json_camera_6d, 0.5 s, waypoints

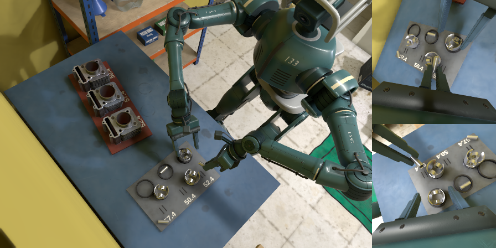R 4 95 1074, 15 86 49, -90 33 -30, 69. L 78 150 1026, -64 45 62, 44 -44 78, 11. Base. Camera 1866, 13 -47 -87
{"right": {"position": [0.004, 0.095, 1.074], "rotation": [0.418, 0.397, -0.817, -0.896, 0.327, -0.300], "gripper": 0.069}, "left": {"position": [0.078, 0.150, 1.026], "rotation": [-0.627, -0.775, -0.083, 0.443, -0.442, 0.780], "gripper": 0.011}, "base": [0.000, 0.000, 0.000]}

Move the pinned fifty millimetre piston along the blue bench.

{"right": {"position": [0.004, 0.095, 1.074], "rotation": [0.418, 0.397, -0.817, -0.896, 0.327, -0.300], "gripper": 0.069}, "left": {"position": [0.040, 0.127, 0.993], "rotation": [-0.168, -0.973, 0.157, 0.511, 0.050, 0.858], "gripper": 0.000}, "base": [0.000, 0.000, 0.000]}
